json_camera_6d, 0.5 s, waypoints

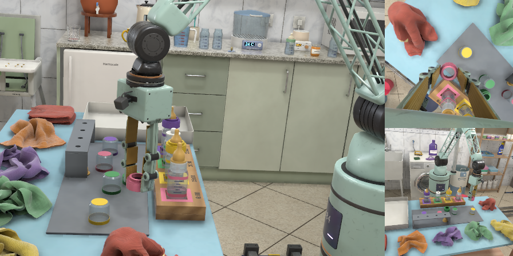R -133 121 1365, -9 95 30, -66 -29 70, 58. Base. Camera 683, 8 -95 -31
{"arm": {"position": [-0.133, 0.121, 1.365], "rotation": [-0.748, 0.135, -0.649, -0.657, -0.288, 0.697], "gripper": 0.058}, "base": [0.000, 0.000, 0.000]}

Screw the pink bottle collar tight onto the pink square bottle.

{"arm": {"position": [-0.041, -0.004, 1.421], "rotation": [-0.231, 0.282, -0.931, -0.969, -0.150, 0.195], "gripper": 0.050}, "base": [0.000, 0.000, 0.000]}
